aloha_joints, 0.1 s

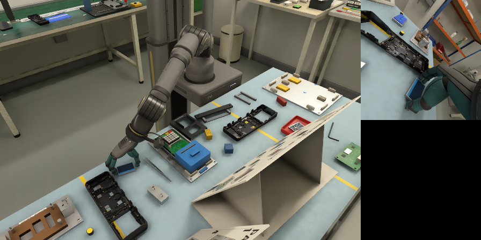R joints 48 57 -20 56 -16 46 61, 323 -558 14, 0 1 -100, -31 -95 -1, 57, tips 13 5 105, 18 74 105, 3 74 105. Torso joints 442. Base. Camera 833 -751 637, -59 48 -64, 64 77 -2
[0.837, 0.992, -0.350, 0.976, -0.281, 0.810, 1.065, 0.70, 0.013, 0.005, 0.105, 0.018, 0.074, 0.105, 0.003, 0.074, 0.105, 0.442, 0.000, 0.000, 0.000]

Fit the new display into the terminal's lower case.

[0.835, 0.997, -0.352, 0.982, -0.282, 0.802, 1.071, 0.60, 0.013, 0.009, 0.105, 0.018, 0.069, 0.105, 0.003, 0.069, 0.105, 0.442, 0.000, 0.000, 0.000]
